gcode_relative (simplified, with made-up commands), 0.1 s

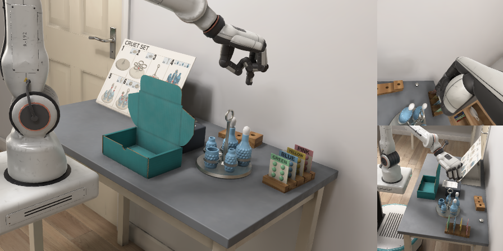R 584 -282 1082, 28 -8 -96, 76 -59 28, 0, tips 30 62 114, 24 69 177, 9 62 106, -14 57 94, -31 55 85. Base. Camera -476 -986 1388, 71 62 -35, 68 -73 8

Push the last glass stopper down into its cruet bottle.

G91 G1 X1.6 Y2.9 Z1.6 A0.3 B0.8 C-3.0 S0.0
